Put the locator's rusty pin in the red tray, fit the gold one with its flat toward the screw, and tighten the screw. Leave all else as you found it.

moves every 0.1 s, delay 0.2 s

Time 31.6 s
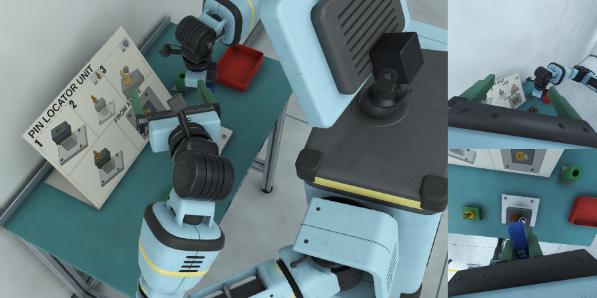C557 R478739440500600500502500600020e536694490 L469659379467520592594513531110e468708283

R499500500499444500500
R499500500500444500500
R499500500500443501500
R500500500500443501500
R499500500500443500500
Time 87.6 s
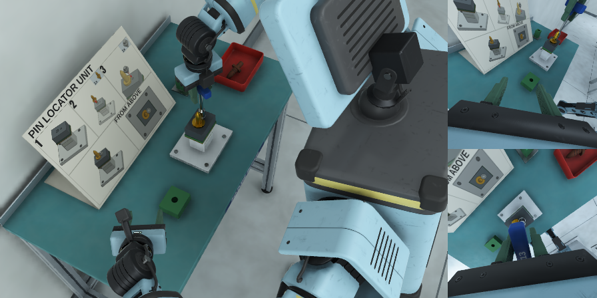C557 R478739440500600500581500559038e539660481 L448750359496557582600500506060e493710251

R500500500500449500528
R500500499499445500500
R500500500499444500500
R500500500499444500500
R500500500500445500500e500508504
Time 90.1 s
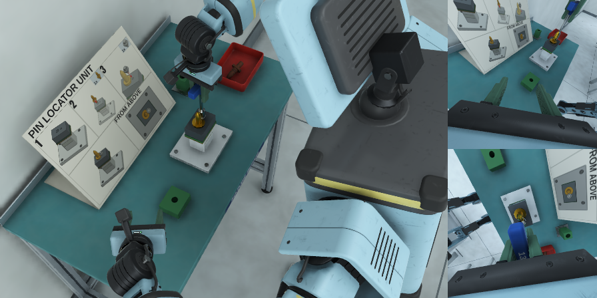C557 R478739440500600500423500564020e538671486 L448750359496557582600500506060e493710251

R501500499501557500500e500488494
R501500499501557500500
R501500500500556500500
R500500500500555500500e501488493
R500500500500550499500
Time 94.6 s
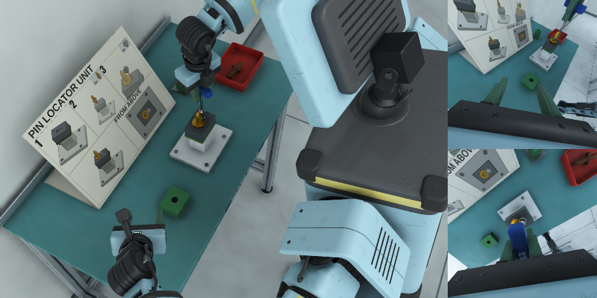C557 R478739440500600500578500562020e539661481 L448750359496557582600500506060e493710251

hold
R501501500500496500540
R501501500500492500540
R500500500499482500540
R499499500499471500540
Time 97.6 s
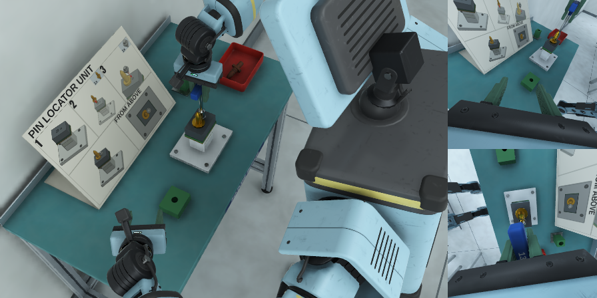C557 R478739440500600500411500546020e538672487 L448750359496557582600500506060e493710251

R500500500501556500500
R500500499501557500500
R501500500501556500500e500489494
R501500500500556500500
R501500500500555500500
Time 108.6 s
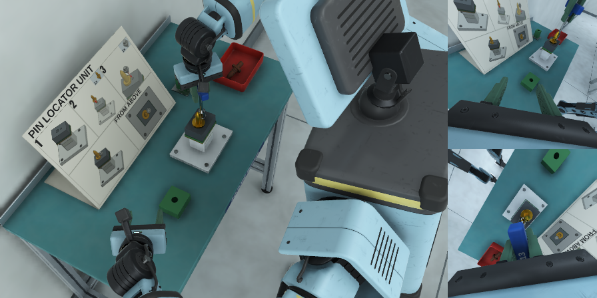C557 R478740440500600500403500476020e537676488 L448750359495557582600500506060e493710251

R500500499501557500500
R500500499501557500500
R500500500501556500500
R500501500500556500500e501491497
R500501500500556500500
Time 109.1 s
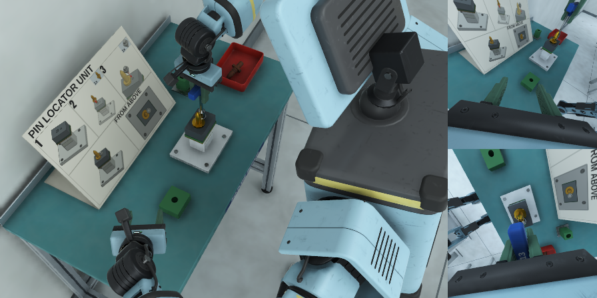C557 R478740440500600500423500564020e537672487 L448750359496557582600500506060e493710251

R500501500501556500500
R501501500501557500500e501487494
R501501500500557500500
R501501500500555500500
R500501499501550499500
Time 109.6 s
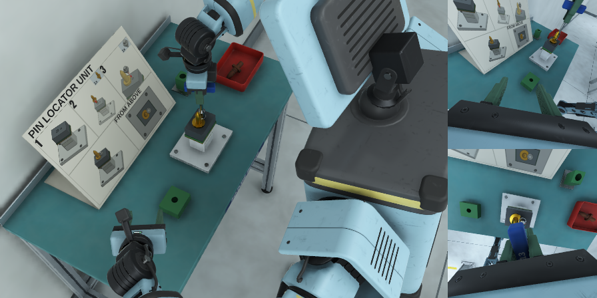C557 R478740440500600500517500599020e538667484 L448750359496557582600500506060e493710251

R500501499500542499500
R500501500500526500500
hold
hold
hold
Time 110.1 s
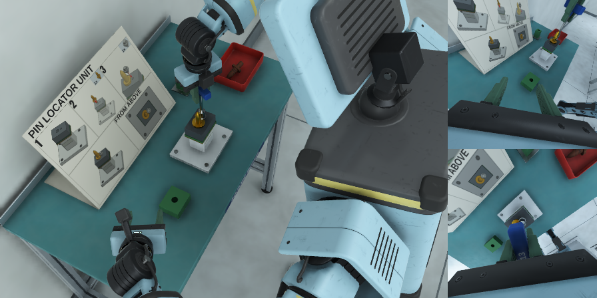C557 R478740440500600500583500556020e538662482 L448750359496557582600500506060e493710251

R500501499500497499540
R500501499500492499540
R500501499500482500540e500502501
R500499501499471500540
R500499501499458500540
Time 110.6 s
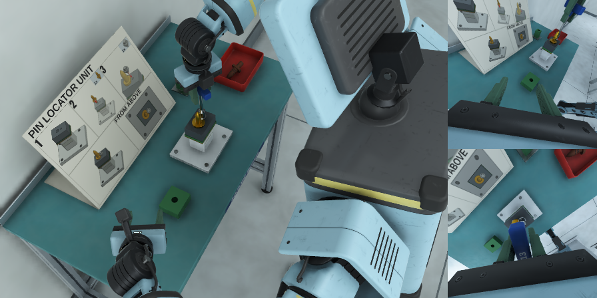C557 R478740440501600500581499559034e538663482 L448750359496557582600500506060e493710251

R500501500500449500532
R500500500500445500500e499510505
R500499500499445500500
R500500500499444500500
R500500500500443500500e499508503
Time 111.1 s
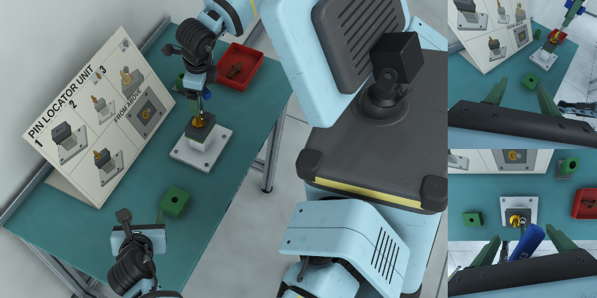C557 R478740440500600500515500599095e538667485 L448750359496557582600500506060e493710251

R500501500500444500500
R499500499499444500500
R500500500499445500500
R500500501500444500500e500506502
R500500500500444500500
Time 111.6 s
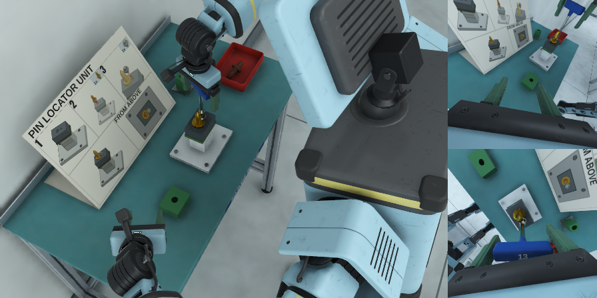C557 R478740440500600500422500562095e537673487 L448750359496557582600500506060e493710251

R499500499500445500460
R500501500500448499460
R500500500500455499460
R500500500499473500460
R500500500500493500460
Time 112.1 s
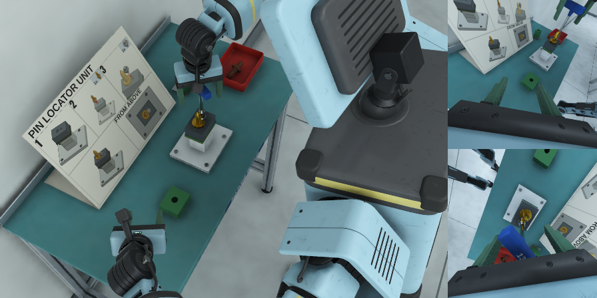C557 R478740440500600500406500466080e537677488 L448750359496557582600500506060e493710251

R500500500500516500460e501494499
R500500500500534500462
R500500500500546500500
R500500500500550500500
R500500500501548500500e500491497
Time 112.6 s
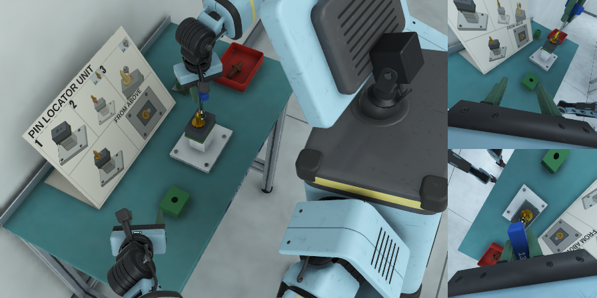C557 R478740440500600500405500467020e537677488 L448750359496557582600500506060e493710251

R500500499501543500500
R500500499500536500500
R500500500500531500500
R500500500500527500500
R500500500500526500500
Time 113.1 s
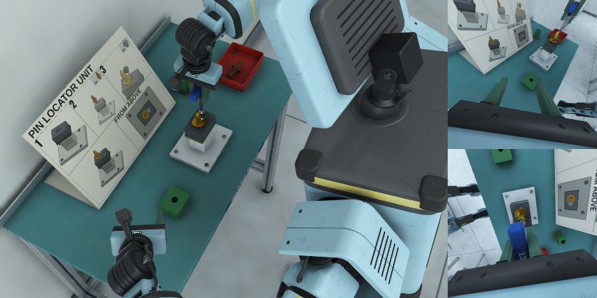C557 R478740440500600500412500547020e537673487 L448750359496557582600500506060e493710251

R500500500500524500500e501494498
R500500500500522500500
R500500499501518500500
R500500499501514500500
R500500500500509500500
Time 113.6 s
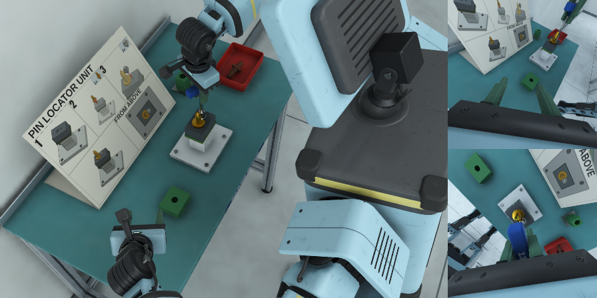C557 R478740440500600500442500582020e538671486 L448750359495557582600500506060e493710251

hold
R500500500500503499500
hold
hold
R500500499500497500500
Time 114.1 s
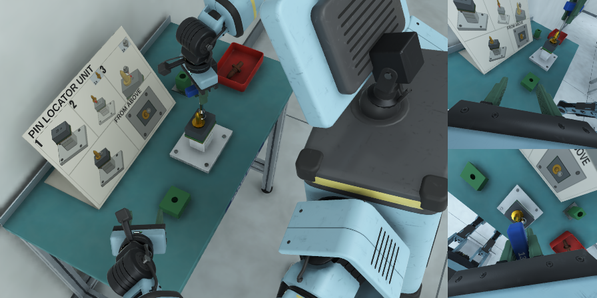C557 R478740440500600500449500586020e538671487 L448750359496557582600500506060e493710251

R500500499500493500500
R500495499500494499500
R500490501
R501484510500498500500
R501483521500497501500
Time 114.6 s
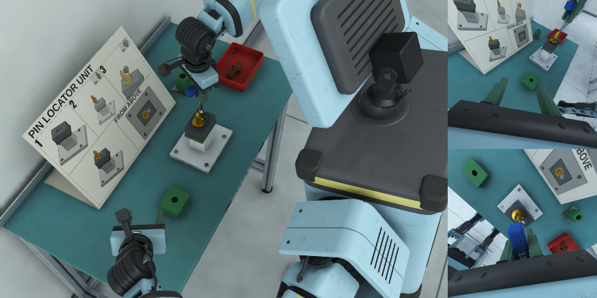C557 R478739440500600500444500583020e538671486 L448750359496557582600500506060e493710251

R495492532500493500500
R487504541500488500500
R483511545500486500500
R482512545500486500500
R482512545501485500500e498510502
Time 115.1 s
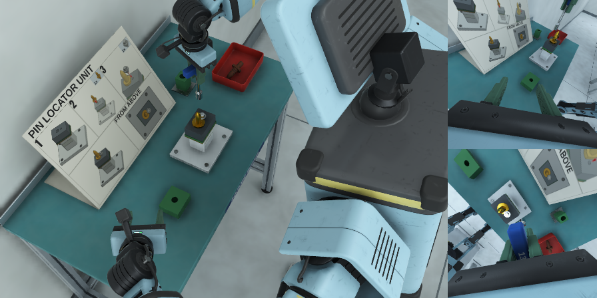C557 R475736456500600500433500574020e542672491 L448750359496557582600500506060e493710251

R483511546501485500500
R483511545500486500500
R483513543500486500500
R485519539500489500500
R487524532501492501500
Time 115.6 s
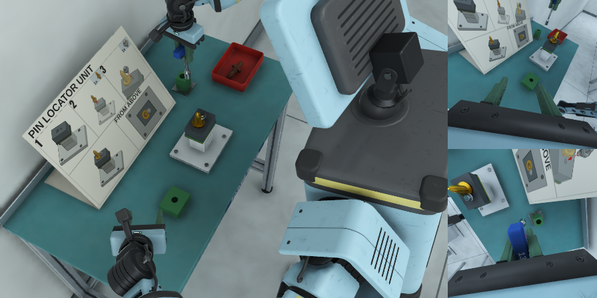C557 R466742480501600499416501554020e541679493 L448750359495557582600500506060e493710251

R491528523501496501500
R494527515
R497521507
R499513501
R500506499500500500500
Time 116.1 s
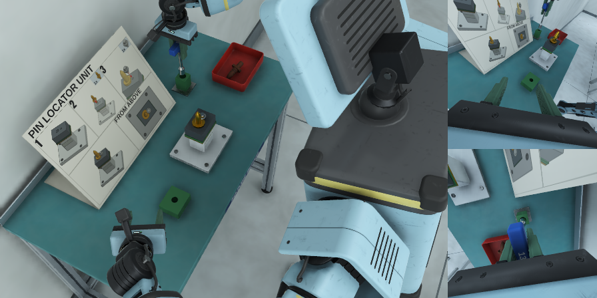C557 R460755494500600500411500546020e536689490 L448750359496557582600500506060e493710251

hold
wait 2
R501500501
hold
R501502501
R500503500
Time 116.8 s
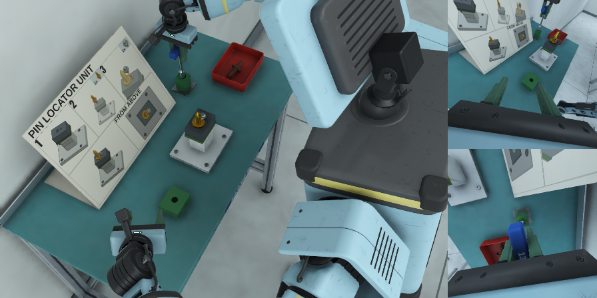C557 R460758494500600500411500546020e536691490 L448750359496557582600500506060e493710251

R500504500
R500504500
hold
hold
hold
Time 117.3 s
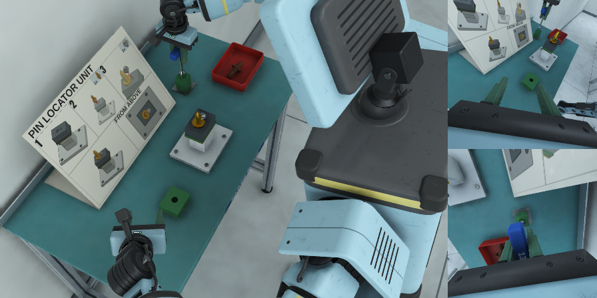C557 R460760494500600500411500546020e536692490 L448750359496557582600500506060e493710251

R500505500
R500511500
R500519500
R500523500
R501521499
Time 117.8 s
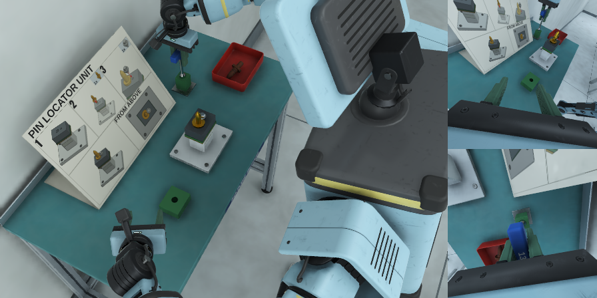C557 R460765494500600500411500546020e536695490 L448750359496557582600500506060e493710251

R500515499500500500524
R500507500
hold
hold
hold
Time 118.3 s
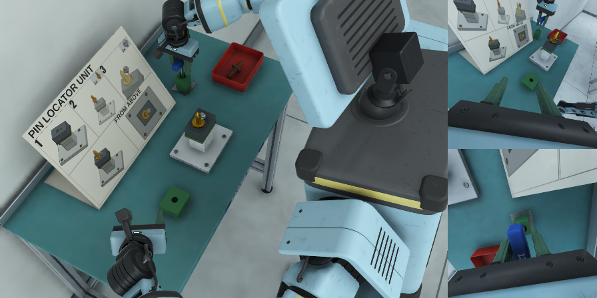C557 R461771494500600500411500546042e535699489 L448750359496557582600500506060e493710251

hold
R500494500500500500516
R500485500
R500471500
R501463500499500501500
